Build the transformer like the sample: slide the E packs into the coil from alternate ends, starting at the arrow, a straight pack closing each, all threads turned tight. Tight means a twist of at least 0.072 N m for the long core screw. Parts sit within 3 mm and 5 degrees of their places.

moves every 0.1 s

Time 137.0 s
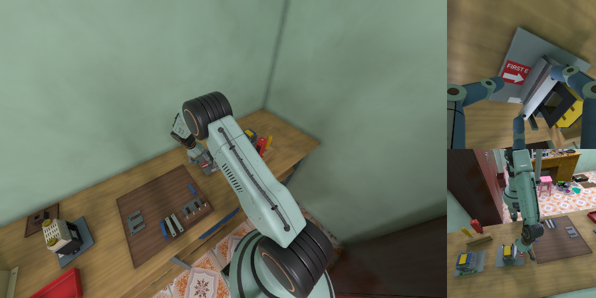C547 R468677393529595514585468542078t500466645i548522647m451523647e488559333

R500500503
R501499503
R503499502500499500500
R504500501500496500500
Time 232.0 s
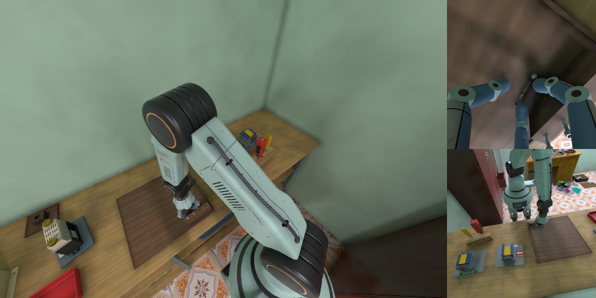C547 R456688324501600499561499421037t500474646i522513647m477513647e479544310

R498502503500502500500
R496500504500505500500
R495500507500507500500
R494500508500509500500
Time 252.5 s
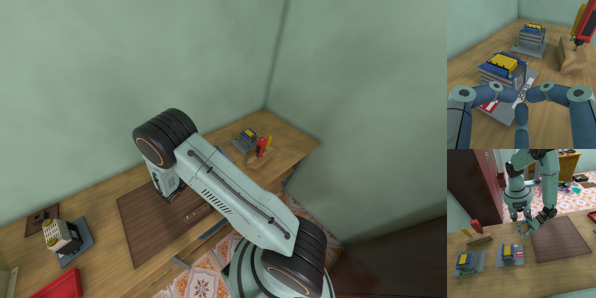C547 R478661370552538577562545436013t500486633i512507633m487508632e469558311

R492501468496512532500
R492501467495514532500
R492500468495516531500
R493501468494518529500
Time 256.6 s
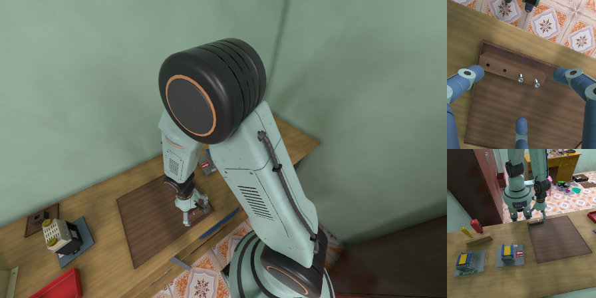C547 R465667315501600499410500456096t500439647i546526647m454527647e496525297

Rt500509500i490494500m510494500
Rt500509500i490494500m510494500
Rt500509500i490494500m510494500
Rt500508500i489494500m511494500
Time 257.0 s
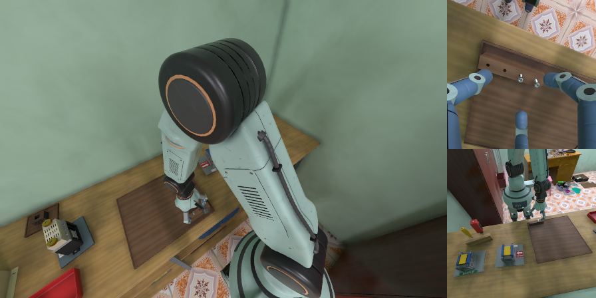C547 R465667315501600499410500456070t500450647i534520647m465520647e496525297

Rt500512500i489494500m511494500
Rt500512500i489494500m511494500
Rt500512500i489494500m511494500
Rt500512500i489494500m511494500
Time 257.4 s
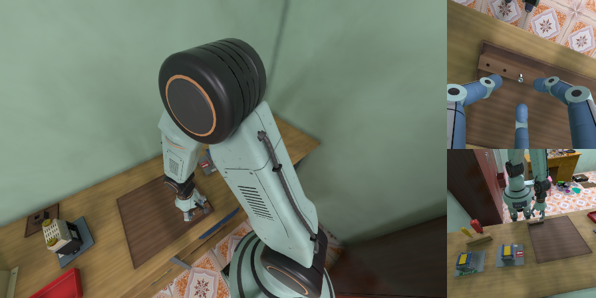C547 R465667315501600499410500456042t500464647i522512647m478513647e496525297

Rt500513500i495497500m505497500
Rt500513500i495497500m505497500
Rt500513500m504498500
Rt500502499i494496498m506496498
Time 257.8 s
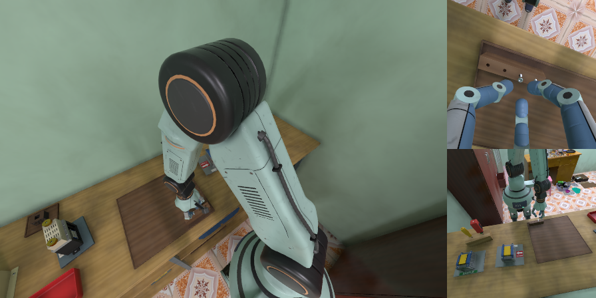C547 R465667315501600499410500456020t500480647i515508647m485509647e496525297

Rt500500499i498499500m502499500
Rt500503499i497498499m503498499
R500501500t500508498i495497497m506497497
R500502500i494497496m506496496
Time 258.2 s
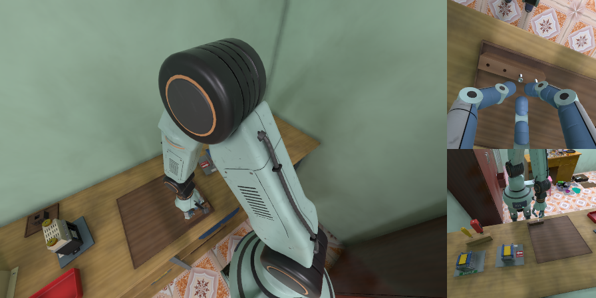C547 R465667315501600499410500456010t500484646i510506646m490506646e496525298

R500502500t500500501i503502501m497501501
R500502500t500498502
R500502500
R500502500i502501501
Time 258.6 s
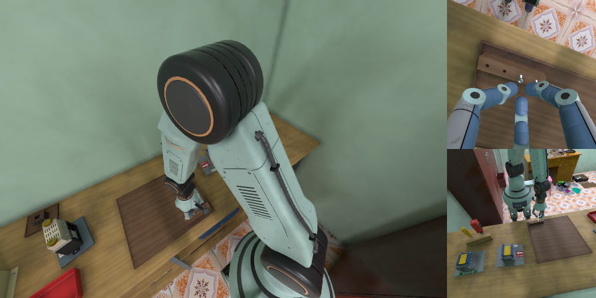C547 R465668315501600499410500456013t500485647i512507646m488507646e495526298

Rm499501500
R500502500
R500502500
R500502500
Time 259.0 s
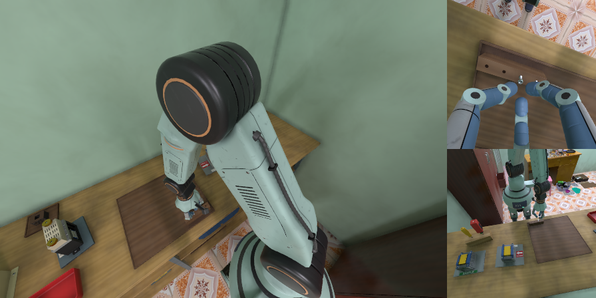C547 R465668315501600499410500456014t500485647i513507646m487507646e495526298

R500502500
R500502500
R500502500
hold
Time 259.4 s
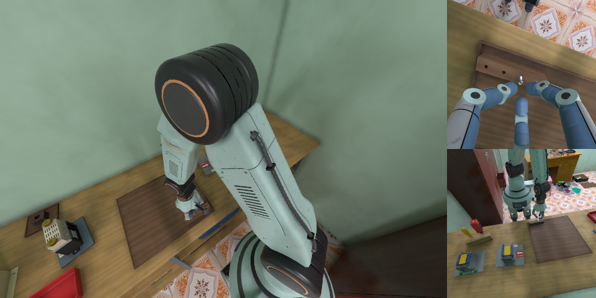C547 R465669315501600499410500456014t500485647i513507646m487507646e494527299

R500502501
hold
R500502500
hold
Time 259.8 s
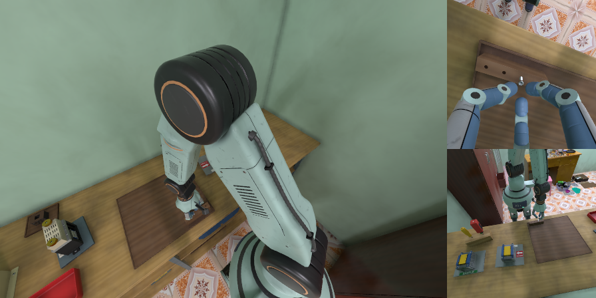C547 R465670315501600499410500456014t500485647i513507646m487507646e494527299

R500502500
R500502500
R500502500
R500502500
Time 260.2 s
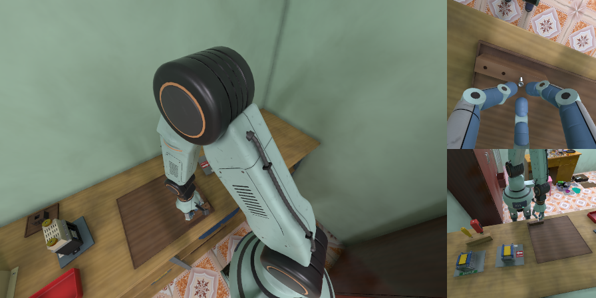C547 R465671315501600499410500456014t500485647i513507646m487507646e493528299

R500502500
R500502500
R501502500
hold
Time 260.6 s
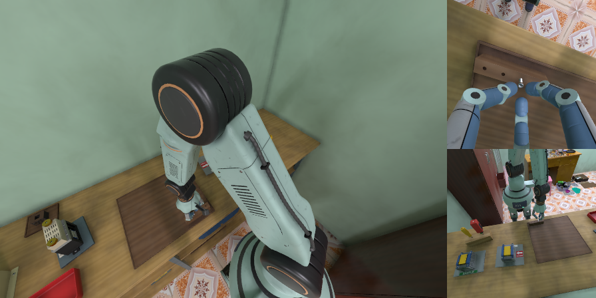C547 R465672315501600499410500456014t500485647i513507646m487507646e492528300

R500502500
hold
R500502501
hold
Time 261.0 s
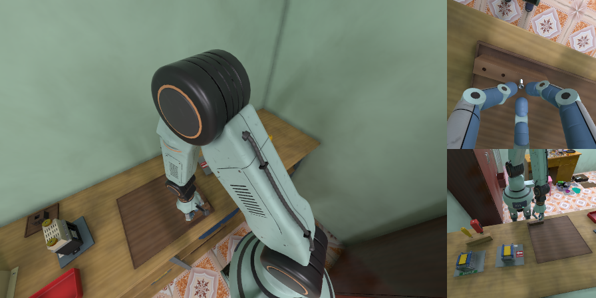C547 R465672315501600499410500456014t500485647i513507646m487507646e492529300

R500501500
hold
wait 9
R500505500500501501500
R500510500
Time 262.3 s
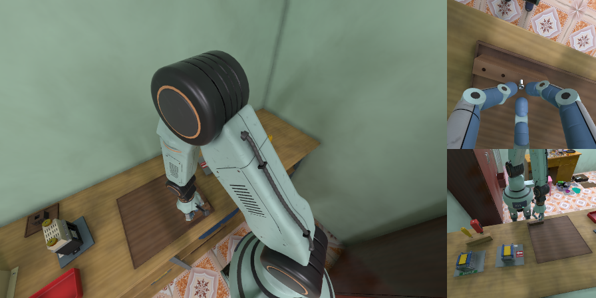C547 R465673315500600499410500457014t500485647i513507646m487507646e491529301

R500512500
R500511501
R500509500
R500507500t500505500i496498500m504498500
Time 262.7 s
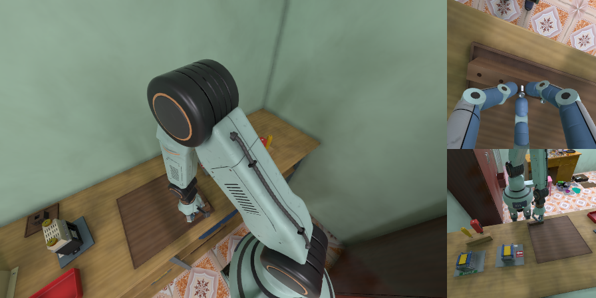C547 R465678315500600499410500457014t500485647i513507646m487507646e488533303

hold
Rt500505500i496498500m504498500
Rt500505500i496497500m504498500
Rt500505500i496497500m504498500
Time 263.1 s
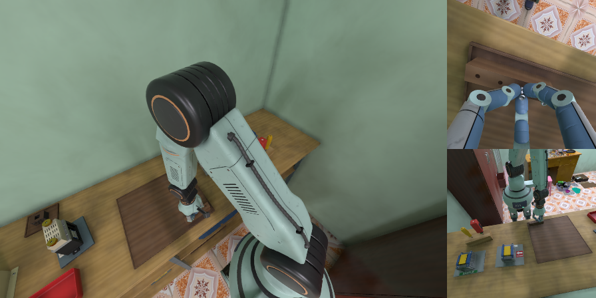C547 R465679315500600499410499457004t500491647i509505647m491505647e487533304

Rt500505500i495497500m504497500
Rt500503498i496498498m503498498
Rt500506496i491495494m508495494
Rt500510493i487492490m513492490
